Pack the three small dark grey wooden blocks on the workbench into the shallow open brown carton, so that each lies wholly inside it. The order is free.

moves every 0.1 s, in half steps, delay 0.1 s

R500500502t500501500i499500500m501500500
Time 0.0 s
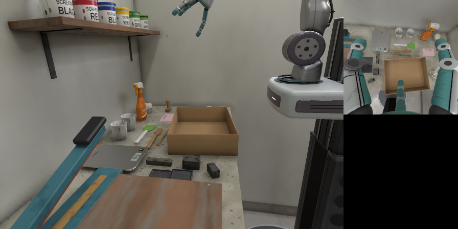C519 R516475454430568522552528581119t500431623i559534623m441534623e610431425

R499516496502496500500t500512500i490494500m510494500
R495538487506488499500
R491566474511480498500t500511499i491495499m509495499
R489588465515474497500t500507499i491495499m509495499
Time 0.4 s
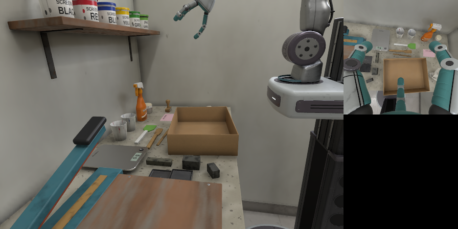C519 R515482451429567520546524586100t500443623i549528623m451528623e609431425

R487600456517470497500t500506500i490494500m510494500
R485604454517470497500t500505500i489494500m510494500
R485604454517470497500t500505500i491495500m509495500
R487602454519468498500t500506500i496498500m504498500
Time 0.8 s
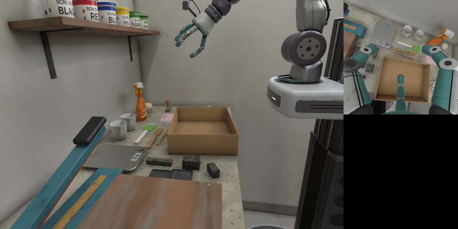C519 R512502442427567513528512595079t500450623i538522623m462522623e600431427

R487602454519468498500t500508500i497498500m504498500
R487602454519468498500t500502500i499499500m501499500
R487602454519468498500t500505500i487493498m513493498
R489602455520468500500t500502500i499499500m501499500
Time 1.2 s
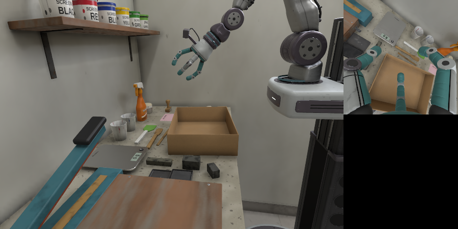C519 R509523433426567506506498600068t500456623i534520623m466520623e581436428

R493602456520468500500i498499500m502499500
R497602454520468500500t500502500i505503501m495503501
R502602453520468500500t500502500
R508602453520468502500
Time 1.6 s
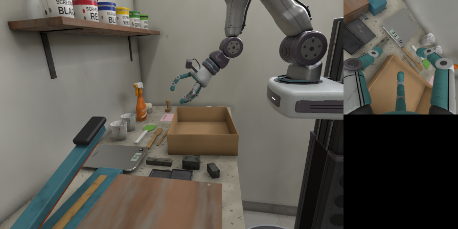C519 R508544423426567499484484597066t500459623i534519623m466519623e560449424

R512600453518470504500
R514600452516470503500
R516600452512472502500
R520598451509476504500
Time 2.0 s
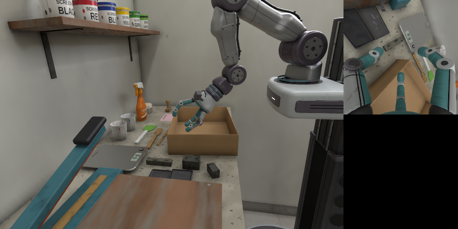C519 R510565414425566491465472589067t500460623i535520623m465520623e544470418

R522588455505480503500
R518570463504484503500
R511544478
R506518491500496500500
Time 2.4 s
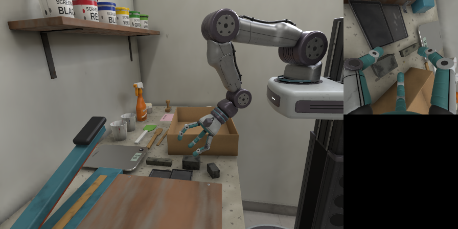C519 R513580406425565485456469584067t500460623i535520623m465520623e538488411

hold
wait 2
R502500502
hold
R499508512500502500500
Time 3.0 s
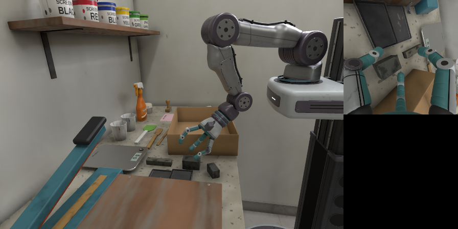C519 R513580405426565485455469584067t500460623i535520623m465520623e538488410

R495522523500506500500
R494534527500508500500
R495538523
R499534514500504500500
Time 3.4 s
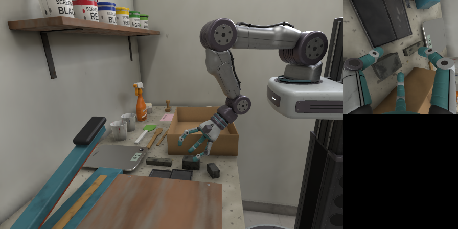C519 R512585409425565487458469585067t500460623i535520623m465520623e536494413

R500526508t500501500i499499500m501499500
R501516504t500503500i496498500m504498500
Rt500509499i488493498m512493498
R504502503t500502500i497498500m503498500
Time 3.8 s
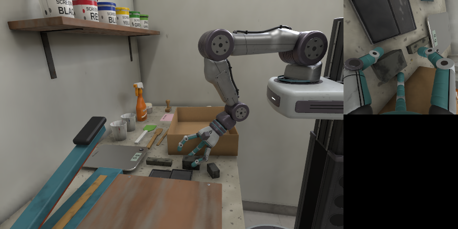C519 R512590410425565488459469586063t500461623i533519623m467519623e536499414

R505500503t500512498i487492497m513492497
Rt500505501i496498501m504498501
R502500502t500511500i490494500m510494500
Rt500504499i496497499m506496498
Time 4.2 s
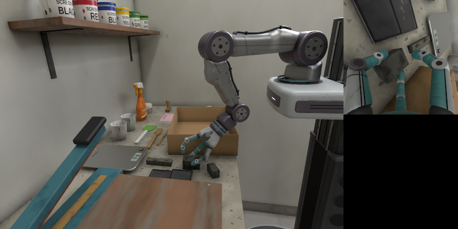C519 R512590410425565488459469586044t500469623i523513622m475514622e536499414

Rt500516494i482490491m520488490
Rt500526488i474485482m531482480
Rt500529486i475486481m533481477
Rt500530486i483490488m535480476
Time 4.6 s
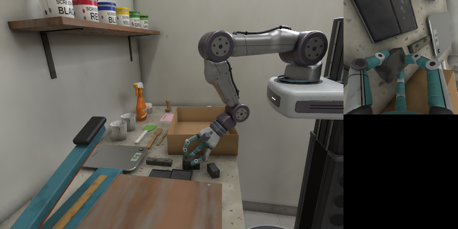C519 R512590410425565488459469586026t500471622i503502612m477513622e536499414

Ri495497499
Ri502501506
hold
Ri502502504
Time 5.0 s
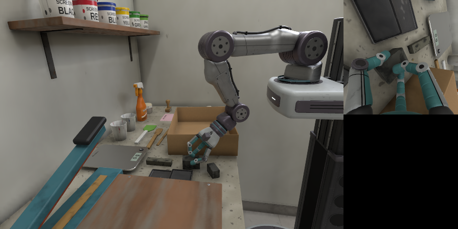C519 R512590410425565488459469586028t500472623i494496607m477514623e536499414

Ri500500502m536480475
hold
R503498505i499500500
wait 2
R502498502
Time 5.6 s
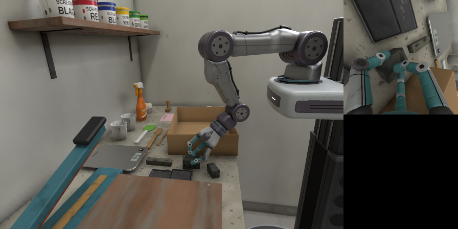C519 R513590410425565488459469586028t500472623i494497607m477514623e536499414

R500486502i498500499m536480475
R498472502500500502500
R494448499i498500499m536481476
R490428498
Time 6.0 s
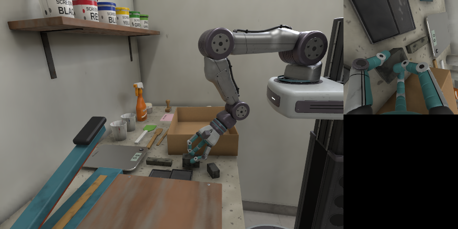C519 R512587410425565488459469586028t500472623i494496607m477514623e536494414

R486410509500502502500
R486406528500508502500i498500499m536481476
R490414555500516502500i498500498m536481476
R495432581500522502500t500528487i497500498m536481476
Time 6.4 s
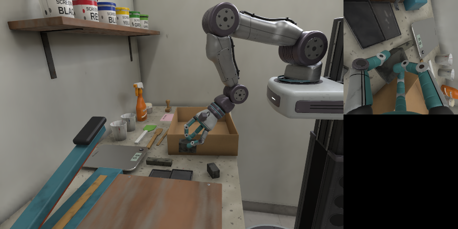C519 R509569413424564491463469587028t500472623i494496607m477514623e542474418

R502452598500528502500i497500498m536481476
R506470608500530500500i498500499m536481476
R512494609500532502500i499501500m536481476
R514518607502530502500i499501500m536481476
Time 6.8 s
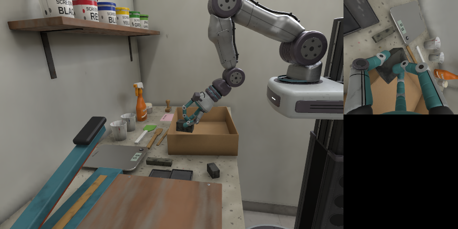C519 R510560432423564505480469593029t500472623i493496606m477514623e545468431

R516548597501528504500i498501500m536481476
R515570585501524504500i498501499m536481476
R516586569501520504500i498501499m536481476
R517592555501516504500i498501499m536481476
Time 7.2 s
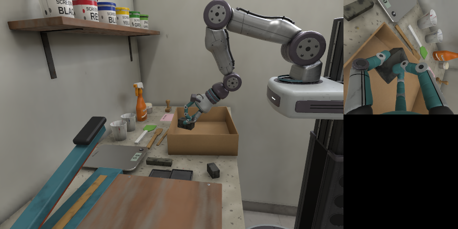C519 R512571449424562519498468595029t500472623i493496606m477514623e540483443

R517582538502512502500i498501499m536481476
R515566526500508500500i498501499m536481476
R510542512500504500500i498501499m536481476
R507524508t500522491i498501499m529485484
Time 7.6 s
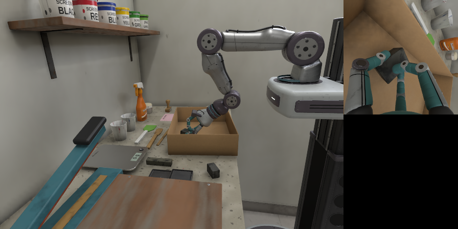C519 R515587456425561525505468594029t500472623i493496606m477514623e539499448

R504508503t500508498i499500500m511495497
Rt500499500i501501500m499500500
R502500500t500497500i503502501m497502500
Rt500496500i505503502m496502500
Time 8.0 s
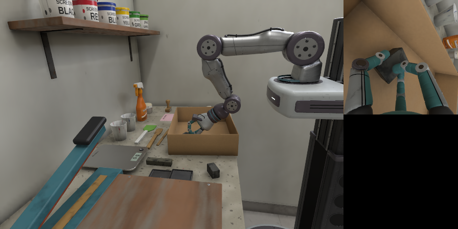C519 R515588457425561525505467594031t500470623i493496606m475515623e539500449

Rt500490500i524514513m492504500
Ri529516515
Rt500497500i528516513m497501500
Rt500503500i519511506
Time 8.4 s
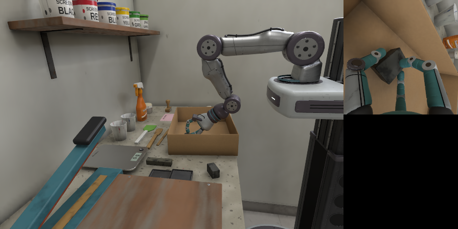C519 R515589457425561525505467594043t500462623i510506617m469518624e538500449

Ri511506503
Ri506504501
hold
Ri502501500
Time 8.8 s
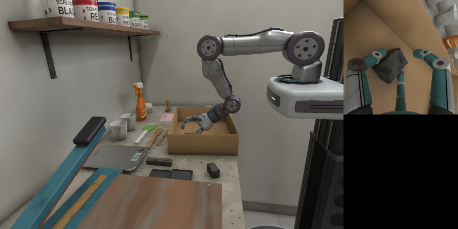C519 R515589457425561525505467594056t500465623i529517623m469518623e538500449

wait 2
R502484500
R500466498500498500500t500505500i496498500m505497500
R494442489500496500500
R489428475500490498500
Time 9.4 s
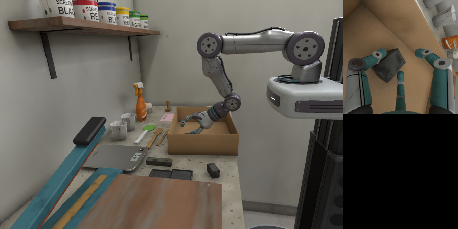C519 R515584456425561525505467594053t500467623i529516623m471517624e539494448

R479422455502484498500t500506499i493496498m507496498
R468426436504476501500t500501500i499500500m501499500
R462440420506472501500
R458458409506468501500
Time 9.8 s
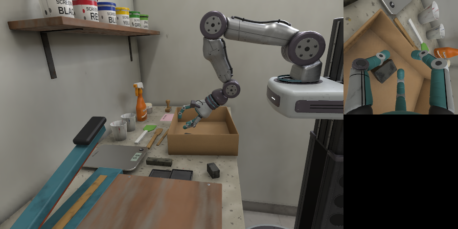C519 R510569446422561516493466594043t500472623i524514622m476514623e541477438

R455478403504468501500
R453496400504468499500
R453514402504470499500
R454532407502472498500
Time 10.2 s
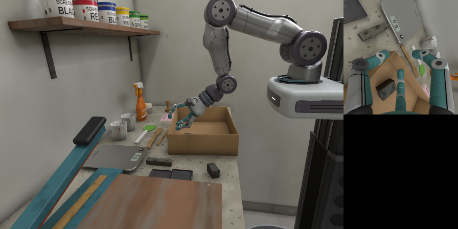C519 R500566427421561501472462588046t500470623i526515623m474515623e541474425

R457556422502478498500
R461574441502482500500
R471574471
R482562496500498502500
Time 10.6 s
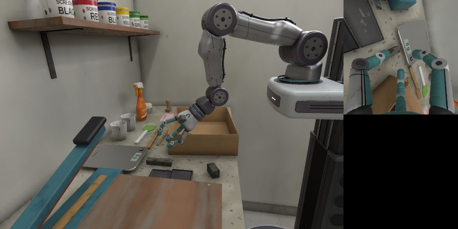C519 R491578412422561491460460583046t500470623i526515623m474515623e537487417

R492536507
R499514506
hold
hold
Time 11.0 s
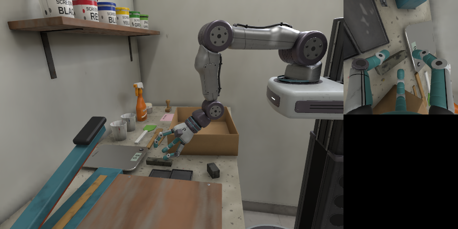C519 R489584412421561492460460583046t500470623i526515623m474515623e536492417

R485510513500502500500
R466522524500506500500
R464532527500506500500
R473536523500506502500
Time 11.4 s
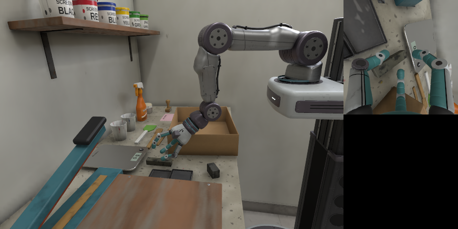C519 R486587414421561493462460583046t500470623i526515623m474515623e536494419

R487532514
R496524507t500501500i499500500m502499500
R501514504t500505499i494497499m507496498
R504506503t500505500i496498500m504498500
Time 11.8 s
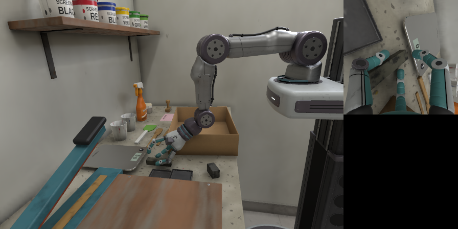C519 R482594417421561495464460584045t500471623i525515623m475514623e535502420

Rt500506499i493496498m507496498
R505500503t500513495i484491493m516491493
R504500503t500503499i496498499m504497499
Rt500509497i489494496m511494495
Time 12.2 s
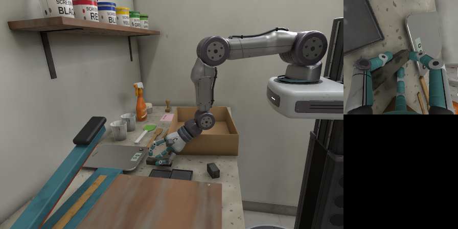C519 R483594417421560495464460584024t500479621i514508620m484509621e535502420

Rt500519492i483490490m521488487
Rt500525486i475486481m529483478
Ri481489485
Rt500525486i490494493m530482477
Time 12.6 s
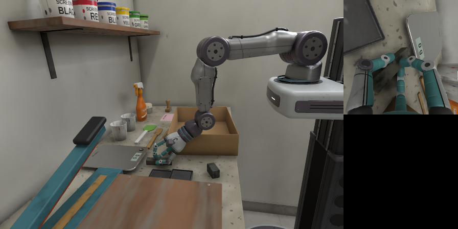C519 R483594417421560495464460584013t500481621i498499610m485509621e535502420

Ri495497499m531482475
Rt500523488i499499503m529483478
R502500502500500500500t500518491i504503506m523486484
Rm523486484
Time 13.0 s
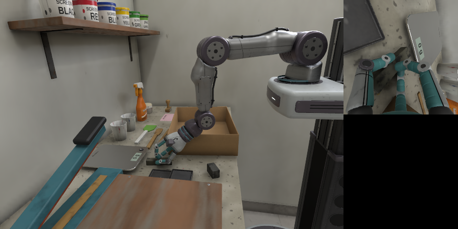C519 R483594417421561495464460584014t500481622i496498610m485509622e535502420

R502498502t500521488i501501503m526484480
R502486498t500519490i500500501m523486484
R505470495500498500500i498499498m522486484
R510446490500496500500i497499498m523486484
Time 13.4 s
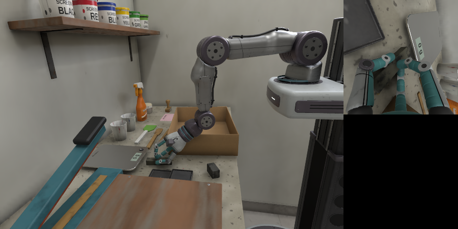C519 R483593417421561495464460584011t500481622i499500613m485509622e535500420

R517428485500496500500i497498498m524485483
R530412494
R543406511500502498500t500522487i493497494m527483479
R551416541500508500500t500525485i491495492m529482476
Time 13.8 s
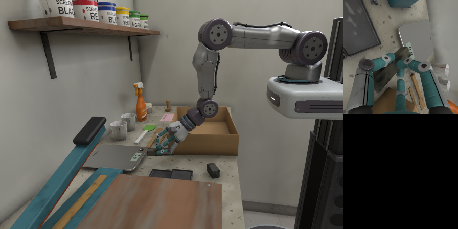C519 R486581414421561493462460584012t500481622i499499613m485509622e537488419

R555434567500516500500t500526484i490495491m530482474
R557454588500522502500t500525485i491495493m530481474
R555468599500524502500i493497496m530481474
R552484605500528502500i496498499m530481474
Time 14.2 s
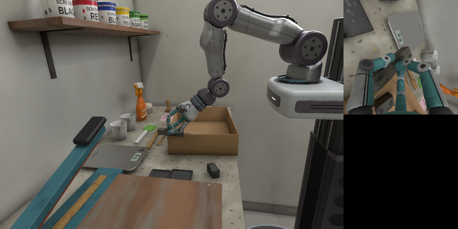C519 R498566427421561502471460587014t500482622i495497609m485509622e542473428

R551494607500530500500t500526484i499500501m530481473
R553506607500530500500i500501502m530481473
R551514607500532498500i500501502m530480473
R549526606500532498500i500501502m530480473
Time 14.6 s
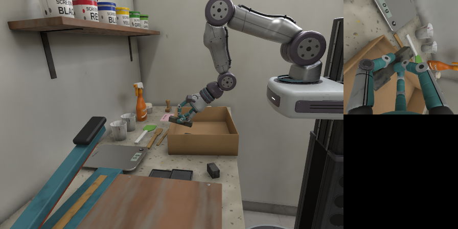C519 R507565445422561515487461591015t500482622i494497609m485509622e543473438

R548534604500532498500i501501503m530480473
R547546600500530500500i501501503m530480473
R541556595500528500500t499526484i501501503m530479472
R538570584500526500500t499526484i501502503m530479472
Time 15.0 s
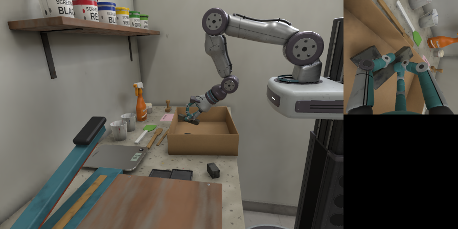C519 R516572465428562531506461592015t500482622i494497609m485509622e544481453

R534578571502522500500t499526484i501502504m530479472
R525576548502514500500t499526484i502502504m530479472
R515564526502508500500t499526484i502502504m530479472
R508544510t499526484i502502505m530478472
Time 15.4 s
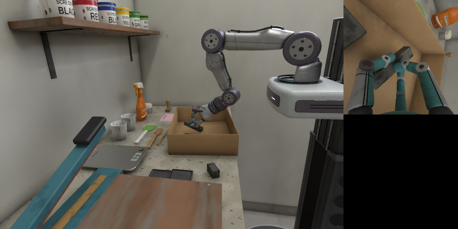C519 R522586479433561542520460590015t500482622i494497609m485509622e546497464

R505524505t499520489i502502504m525483481
R502510502t500507497i500500501m509493495
R502504500t500499500i500500499m499500500
Rt500497500i502501500m497502500
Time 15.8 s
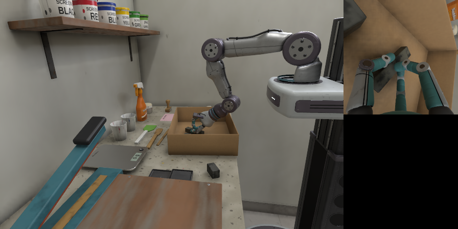C519 R523593480433561543521460589015t500481622i495497609m485509622e546503465

Rt500496500i504502501m496502500
Rt500494500i517510509m495503500
Rt500494500i520512511m495503500
Rt500498501i520511511m497502501
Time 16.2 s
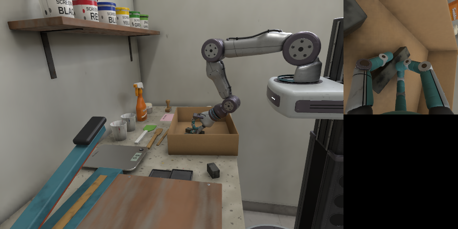C519 R523593480433561543521460589021t500475623i503502613m480512623e546504465

Ri514508507
hold
Ri505503502
hold
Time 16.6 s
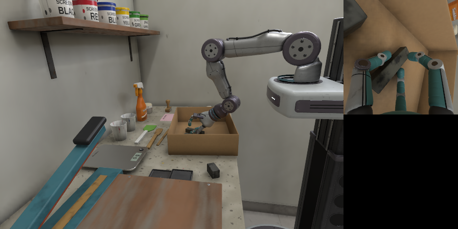C519 R523593480433561543521460589037t500474623i520512623m477513623e546504465

hold
R502484500
R502464500t500495500i505503500m496502500
R503438495t500483500i515509500m486508500
R501420484498496500500
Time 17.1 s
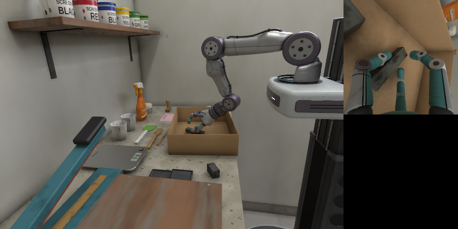C519 R523590480433561543521460589039t500473624i523513623m477513624e546500465

R494414460498490498500
R485418437498482498500
R477432415496476497500
R471448404496472497500
